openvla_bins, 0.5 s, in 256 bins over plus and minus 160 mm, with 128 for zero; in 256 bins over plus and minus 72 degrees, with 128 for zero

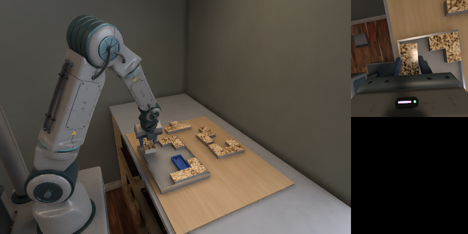R -125 114 965, -13 64 75, 94 -17 30, 48. Base. Camera 628, 0 -89 -45

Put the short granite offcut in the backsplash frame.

136 144 116 127 122 125 88 128 128 128
